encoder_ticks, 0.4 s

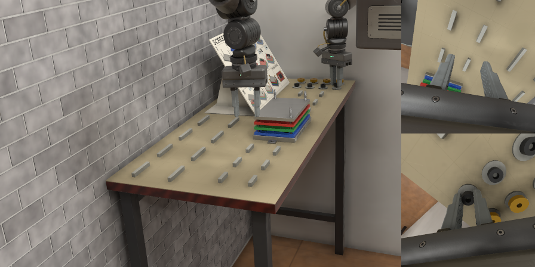R joints 84 61 -122 92 -53 -4 -130, 442 -499 25, 0 0 -100, 94 -33 0, 19. L joints 102 32 -125 128 -61 -9 111, 401 234 142, 0 0 -100, 94 35 0, 44. Torso joints 806. Base. Camera -280 1343 569, 57 -75 -35, -81 -58 -9
2999,2743,665,3091,1447,2001,564,19,3207,2410,625,3504,1357,1948,3312,44,806,0,0,2048

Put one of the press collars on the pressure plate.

3098,2747,711,3275,1306,1973,730,15,3207,2411,625,3503,1357,1949,3310,44,806,0,0,2048
